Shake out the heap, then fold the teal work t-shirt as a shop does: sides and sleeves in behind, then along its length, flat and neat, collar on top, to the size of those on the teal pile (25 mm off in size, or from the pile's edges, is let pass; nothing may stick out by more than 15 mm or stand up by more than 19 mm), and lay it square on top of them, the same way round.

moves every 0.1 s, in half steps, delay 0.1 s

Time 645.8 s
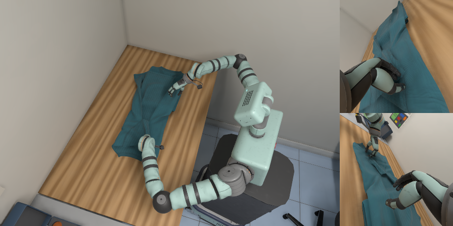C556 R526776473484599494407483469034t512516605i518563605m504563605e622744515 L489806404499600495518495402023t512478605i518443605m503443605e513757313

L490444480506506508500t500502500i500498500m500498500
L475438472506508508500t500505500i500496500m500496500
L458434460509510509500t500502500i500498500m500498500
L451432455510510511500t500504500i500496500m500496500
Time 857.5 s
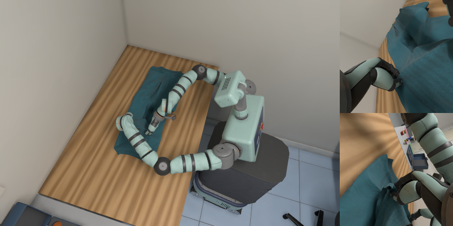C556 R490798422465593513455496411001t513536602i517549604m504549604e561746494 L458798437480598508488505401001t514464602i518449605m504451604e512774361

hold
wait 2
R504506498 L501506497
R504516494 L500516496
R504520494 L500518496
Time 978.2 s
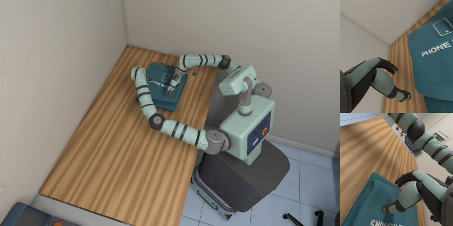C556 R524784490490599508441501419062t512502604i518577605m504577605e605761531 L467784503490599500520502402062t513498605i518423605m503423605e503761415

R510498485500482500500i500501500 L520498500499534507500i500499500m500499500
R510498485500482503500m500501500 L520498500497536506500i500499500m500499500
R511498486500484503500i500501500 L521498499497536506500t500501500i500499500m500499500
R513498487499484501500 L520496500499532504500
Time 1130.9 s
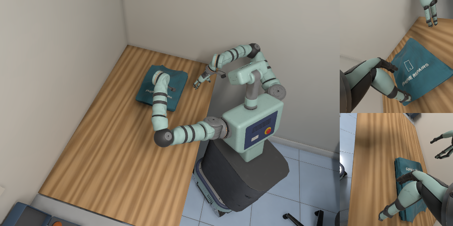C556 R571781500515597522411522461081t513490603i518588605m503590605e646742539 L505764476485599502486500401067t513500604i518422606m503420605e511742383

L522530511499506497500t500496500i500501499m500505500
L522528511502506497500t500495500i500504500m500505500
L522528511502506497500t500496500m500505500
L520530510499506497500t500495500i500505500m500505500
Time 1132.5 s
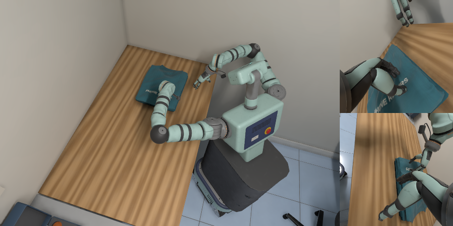C556 R571781500515597522411522461081t513490603i518588605m503590605e646742539 L521794486494600503470501405030t513482604i518440605m504438605e506748390

L504524498t500497500i500503500
L504522498t500491498i500506499m500504499
L503516499t500501500i500499500m500502500
L501512498
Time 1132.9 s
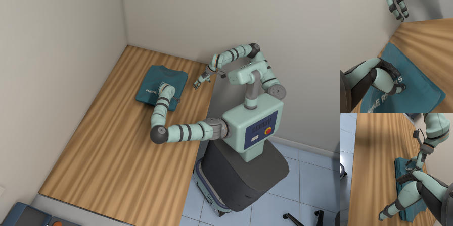C556 R571781499515597522411522461081t513490603i518588605m503590605e646742539 L521799486494600503470501405020t513475603i518445605m504441605e505749391

L503508499
L503506499t500506501i500496500m500497500
L501504498t500506501i500496500
L500500496t500507501i500495500m500497500
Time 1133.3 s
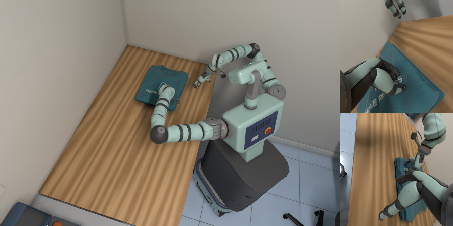C556 R571781499514597522411522461081t513490603i518588605m503590605e646742539 L521801486494600503470501405026t513479604i518441605m504440605e505750391

L500500496t500510501i500493501m500495501
L500500496t500510501i500493501
L500500496t499510500m500496500
Lt499509500m500497500
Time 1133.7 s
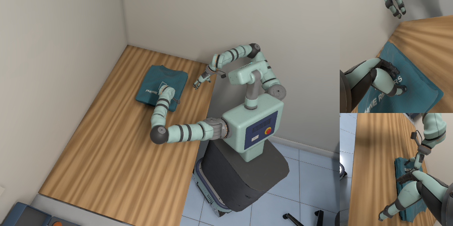C556 R571781500515597522411522461081t513490603i518588605m503590605e646742539 L521801485494600503470501405036t513484604i518435606m504436605e506749390

Lt500508500
Lt500507500
Lt500509500i501496499m500497500
Li501495499
L500500496t500509500i501493499m500495500
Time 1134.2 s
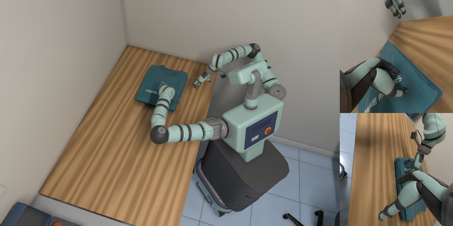C556 R571781500515597522411522461081t513490603i518588605m503590605e646742539 L521801485494600503470501405042t512489604i518434605m504434605e506749390

Lt500508500i500494500m500495500
L501500494t501509500i500494500m500494500
L501500494t501508500m500495500
L500500496t501509500i500494500m500493501
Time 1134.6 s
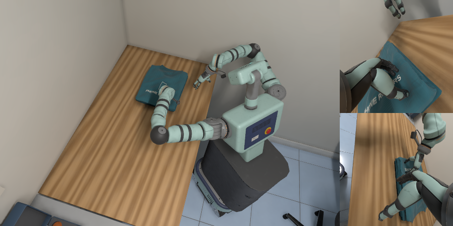C556 R571781499515597522411522461081t513490603i518588605m503590605e646742539 L521801484494600503470501405054t512494604i518428605m503428605e506749389

L500500496
L500500496t501508499i500493500m500493500
L500500496
L500500496t501506499i499494500m500493500
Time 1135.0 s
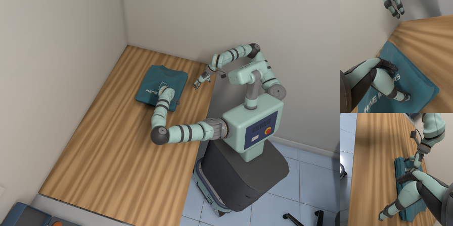C556 R571781499515597522411522461081t513490603i518588605m503590605e646742539 L520801484493600503470501405066t513502604i518422605m503423605e507748388

L500498496m500495500
Lt501502500
L501498498t500492502i500505501m500502500
L501496498t500482502i500512501m500506500
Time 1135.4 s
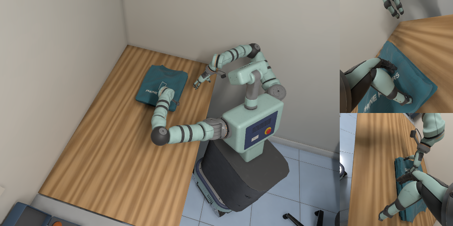C556 R571781499515597522411522461081t513490603i518588605m503590605e646742539 L520801483494600503469501405073t513505604i517418605m503419605e507748388

L503482499t501474500i500517501m500509500
L503466499
L501458498i500509499m500506499
L502460501t500493498i500507498m500508499
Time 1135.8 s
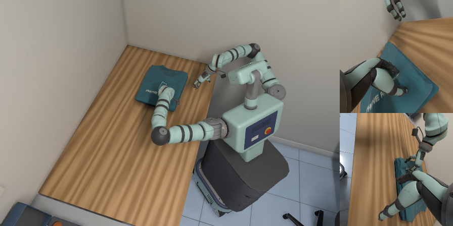C556 R571781500515597522411522461081t513490603i518588605m503590605e646742539 L520798483494600503469501405040t514483605i517433606m503427605e507747387

L499472521502492501500t499501499i500501499m500504500
L494488541500484500500t499506500i501498500m500503500
L491494550500482500500t499516501i501490501m500495501e476526556
L493494551502482501500t499508501i500496501m500500501
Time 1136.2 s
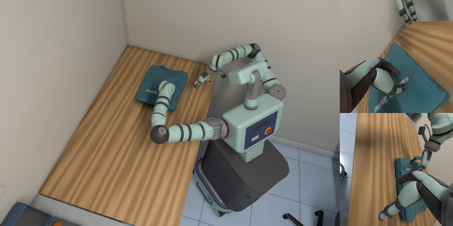C556 R571780499514597522411522461081t513490603i518588605m503590605e646742539 L519793487493600503475501403032t513480604i517437605m504433605e505749392

L494494550502482501500t500507500i500496500m500498500
L494494550500480500500t500501500i500501500m500502500
L495494548500480500500
L494494550502482501500t500497500i500503500m500503500
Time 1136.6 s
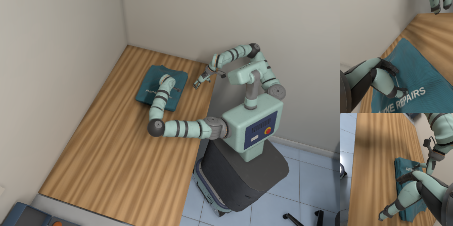C556 R571781499515597522411522461081t513490603i518588605m503590605e646742539 L517792500494600501491501400045t513490604i518432606m503432605e501754406

L492494549502482501500t500496500i500502500m500501500
L492494549502482501500t501490499i500505499m500502499
L494494550501482503500t500496500i500504500m500504500
L494494550499480502500t500497500i500504500m500502500
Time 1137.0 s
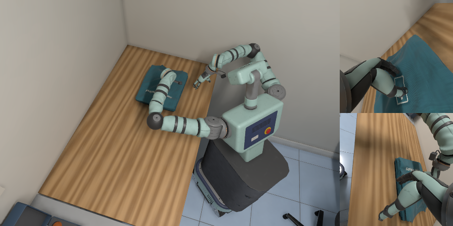C556 R571781500515597522411522461081t513490603i518588605m503590605e646742539 L515792510493600501504501400038t513485604i518435606m504434605e500757415

L494494550500480500500t500492499i500507499m500504500
L494498545502482501500t500498500i500503500m500503500
L498510527t500497500i500503500m500502500
L501524505t500491498i500507498m500504499
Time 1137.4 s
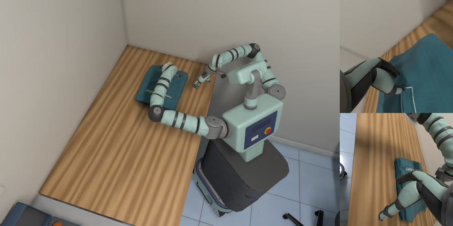C556 R571781500515597522411522461081t513490603i518588605m503590605e646742539 L512792522493600499519500402027t513479604i518441605m504438605e501759428

L502530497t500501500i500501500m500500501
L504526498t500504501i500497501m500501501
L503516499
Lm500501500
